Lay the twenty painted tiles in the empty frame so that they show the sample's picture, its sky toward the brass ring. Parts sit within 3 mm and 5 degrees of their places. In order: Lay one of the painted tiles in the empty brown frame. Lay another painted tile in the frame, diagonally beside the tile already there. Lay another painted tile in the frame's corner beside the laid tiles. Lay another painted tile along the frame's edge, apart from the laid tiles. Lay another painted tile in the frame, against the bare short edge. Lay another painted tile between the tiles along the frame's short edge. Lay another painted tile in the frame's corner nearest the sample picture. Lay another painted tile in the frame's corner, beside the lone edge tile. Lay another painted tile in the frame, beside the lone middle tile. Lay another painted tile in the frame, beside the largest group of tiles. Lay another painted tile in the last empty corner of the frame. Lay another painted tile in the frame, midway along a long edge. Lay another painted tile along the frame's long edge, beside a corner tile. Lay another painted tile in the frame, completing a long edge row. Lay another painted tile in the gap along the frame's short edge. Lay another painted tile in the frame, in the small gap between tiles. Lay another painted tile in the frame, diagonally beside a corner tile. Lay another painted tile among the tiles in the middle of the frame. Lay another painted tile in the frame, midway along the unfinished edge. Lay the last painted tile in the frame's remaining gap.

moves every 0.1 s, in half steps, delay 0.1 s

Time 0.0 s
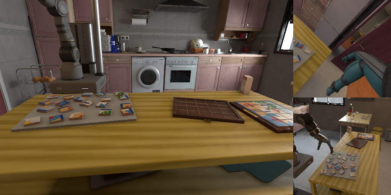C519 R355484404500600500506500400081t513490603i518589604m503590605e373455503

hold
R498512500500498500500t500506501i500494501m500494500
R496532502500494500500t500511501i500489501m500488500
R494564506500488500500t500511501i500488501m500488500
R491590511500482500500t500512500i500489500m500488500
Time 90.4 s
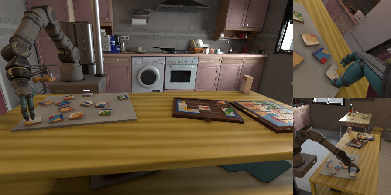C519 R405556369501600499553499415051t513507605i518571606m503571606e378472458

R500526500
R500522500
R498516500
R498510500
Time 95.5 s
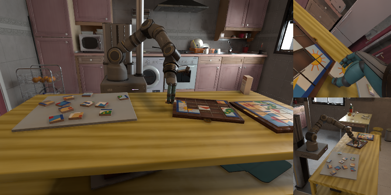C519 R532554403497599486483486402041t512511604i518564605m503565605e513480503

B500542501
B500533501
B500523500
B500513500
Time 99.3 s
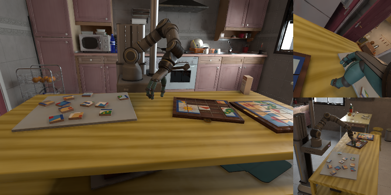C519 R505551406495600494421492439051t513507605i518571606m503570605e526479501

R352500505504568496500
R352500505504568496500
R352500503504568496500
R354502503504566496500
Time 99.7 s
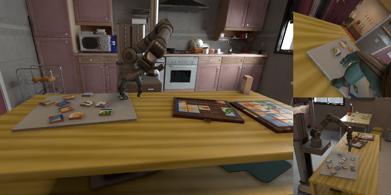C519 R475551407497600499401497483051t513507605i518571606m503570605e523481489

R366512504502560496500
R384520505502552496500
R414522505500538498500
R440520503500526498500
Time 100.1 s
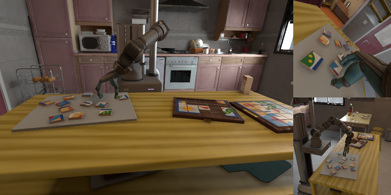C519 R456554408499600500401499512051t513507605i518571606m503571605e516485475

R468518500500514500500
R486516501
hold
hold
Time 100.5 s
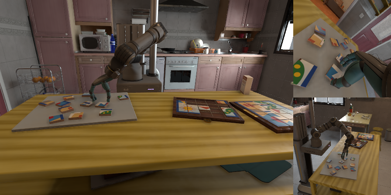C519 R453557408499600501402499519051t513507605i518571606m503571605e514487472

hold
R500514498
R500526498498498498500
R500528500
R500520502
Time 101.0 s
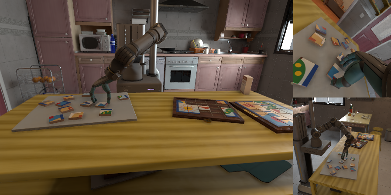C519 R453560408499600500402499518051t513507605i518571606m503571605e514488472

hold
hold
hold
R498500498t500503500i500498500m500497500
R498502498t500509500i500493500m500495500
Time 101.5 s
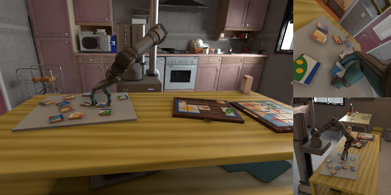C519 R453562408500600500402500518050t513508605i518571606m503570605e515489471

Rt500510500i500490500
R500502500t500505500i500495500m500495500
Rt500499500i500500499m500495500
R500500500t500503499i500497499m500499500
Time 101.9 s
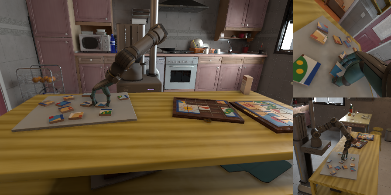C519 R453562408500600499402500518042t513511605i518566605m503565605e515489471

R500486500t500505499i500496499
R502472500
R518460503500492502500t500506500
R542460503500480502500e525480538
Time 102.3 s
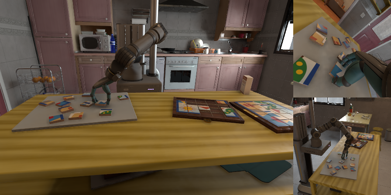C519 R454558408499600500401500517041t512512604i518565605m503566605e515487473

R579460506500464504500
R609462508500452504500
R633474510500440506500
R643488511500434506500
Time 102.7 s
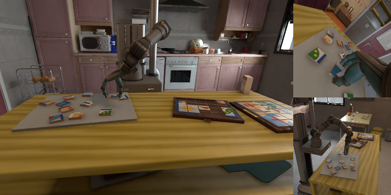C519 R472551410497600499401497489041t512512605i518565605m503566605e522481487

R649498511500432506500
R649500511500432504500
R649500513498432504500
R649500513498432504500
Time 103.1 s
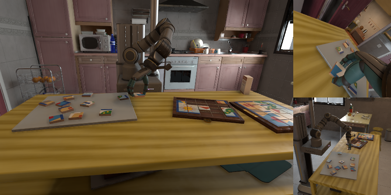C519 R502551412494600496418492443041t512512605i518565605m503566605e526478503

R649500513496432504500
R649500511496432502500
R649500511496432502500
R645502511496434502500
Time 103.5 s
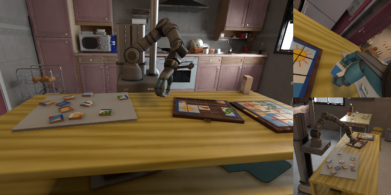C519 R527551414494599491445489417041t512512605i518565605m503566605e527477513

R633512510496440500500
R615522509496448500500
R585524506496460500500
R556522504498472500500
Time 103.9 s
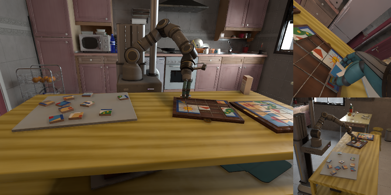C519 R551555416496599487478486403041t512512605i518565605m503566605e528479515

R526518500
R508516499500494498500
R500510498
hold
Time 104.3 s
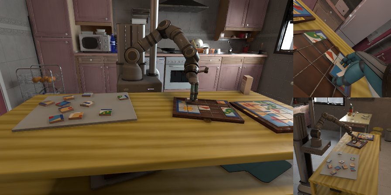C519 R553557416497599486483486403041t512512605i518565605m503566605e529480514

Rt501505499i499496500m500498499
hold
hold
R498504500
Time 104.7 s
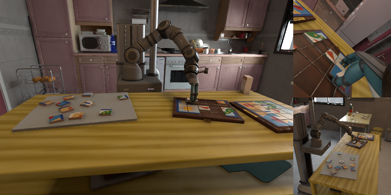C519 R553557416498599486483486403041t513512604i517565605m503566605e529480514

R498510500
R498514500500500502500
R498514498
hold
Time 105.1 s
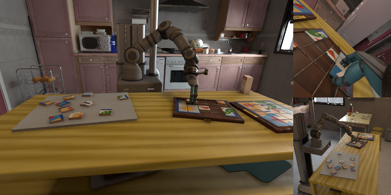C519 R553560417497599486483486403041t513512604i517565605m503566605e530481514

hold
hold
R498502498500500498500t500504500i500497500m500499500
R498502498498500496500t500501500i500499500
Rt500499500i500501500m500501500
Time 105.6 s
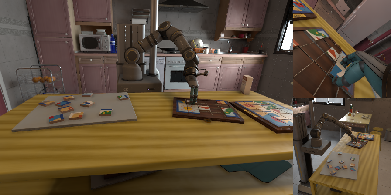C519 R553561416498599486482485403042t513511604i518565605m503566605e530481514

Rt500499500m500502500
Rt500498500i500502500m500503500
R498494500t500497500i500503500m500503500
R498482500i500505500m500503500
